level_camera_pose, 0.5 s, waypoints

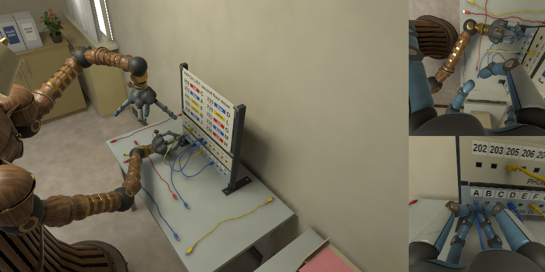R -138 1164 1324, 84 2 54, 40 65 -65, 2, tips 0 -12 177, 10 0 178, -1 9 177, -12 -1 178. L -276 850 1111, 0 100 0, 7 0 100, 21, tips 0 20 163, 146 0 157, 0 -20 163, -146 0 157. Base. Camera 2049, 1 65 76, 100 -2 0
R465791581584502554540565435002t500500500i500500500m500500500r500500500 L431713528500600500507500600021t500500500i500500500m500500500r500500500 B500500500

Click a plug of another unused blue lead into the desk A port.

R469791583584502554540565435000t500510494i480500487m501482488r520502488 Li499500500m500501500
